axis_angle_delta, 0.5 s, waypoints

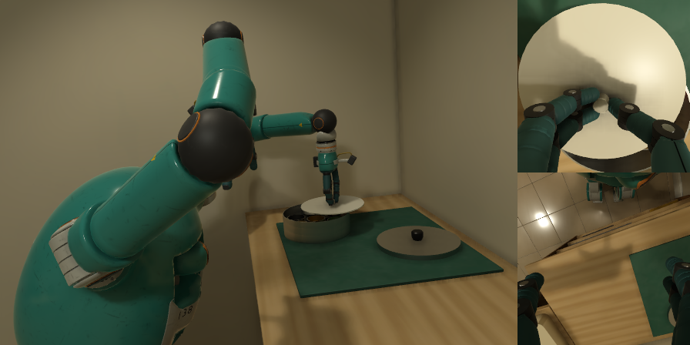R 299 -54 312, 0 0 -100, 0 100 0, 126, tips 0 -75 146, 12 74 147, -12 74 147. L 427 447 104, 2 1 -100, -13 -99 -1, 7, tips 0 12 145, 12 -13 146, -12 -12 147. Base. Camera 531 -819 476, -24 95 -21, 97 22 -10

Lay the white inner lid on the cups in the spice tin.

left position: -4.8 -2.1 -0.2; rotation: -0.76 0.65 0.00 1.0; gripper: 0.0; thumb: 0.0 -1.2 -0.5; index: 0.0 1.0 -0.4; middle: 0.0 1.0 -0.3
base: 0.0 0.0 0.0
